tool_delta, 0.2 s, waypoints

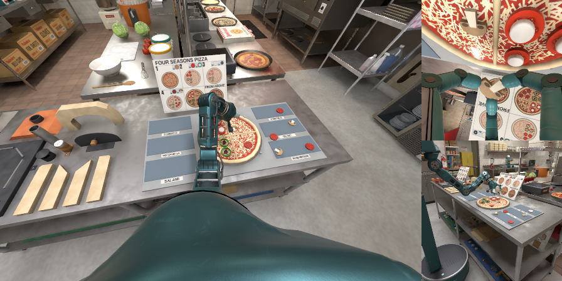R 78 547 557, 8 79 61, -97 -9 25, 35, tips 0 -26 135, 22 13 136, -23 13 136. Base. Head -10 55. Camera 650, 0 82 57, 100 0 0

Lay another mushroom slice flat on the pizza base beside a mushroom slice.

R494470509503516470486t500503499i496498498m505497498 B500500500 E500500
